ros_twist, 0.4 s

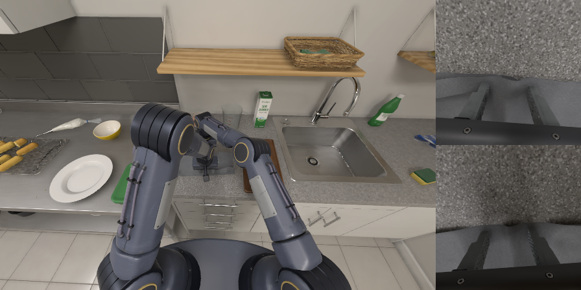R 596 96 14, -6 -1 -100, 8 -100 0, 54. L 486 84 15, 21 1 -98, -8 100 0, 53. Base. Head 3 48. Camera 52 4 695, 67 3 -74, 5 -100 0

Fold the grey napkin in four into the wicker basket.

right_twist: {linear: {x: 0.001, y: 0.001, z: 0.000}, angular: {x: 0.00, y: 0.00, z: 0.00}}
right_gripper: {position: 0.046}
left_twist: {linear: {x: 0.000, y: 0.000, z: 0.000}, angular: {x: 0.00, y: 0.00, z: 0.00}}
left_gripper: {position: 0.046}
cmd_vel: {linear: {x: 0.000, y: 0.000}, angular: {z: 0.000}}
head: {pan: 0.00, tilt: 0.00}
